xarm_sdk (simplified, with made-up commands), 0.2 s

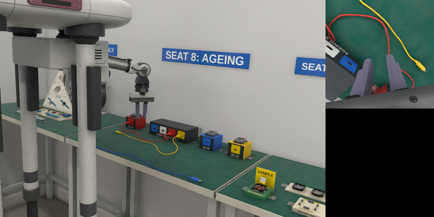R 693 165 106, 1 -1 -100, -85 52 -1, 23. Base. Camera -433 -840 466, 77 60 -21, 62 -78 5
arm.set_servo_cartesian([692.7, 164.8, 106.3, -179.3, -0.1, -121.6])
arm.set_gripper_position(176)
base.move(0.0, 0.0, 0.0)

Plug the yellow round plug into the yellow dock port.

arm.set_servo_cartesian([682.8, 198.8, 100.3, -179.3, -0.1, -112.1])
base.move(-0.1, 0.0, 0.0)
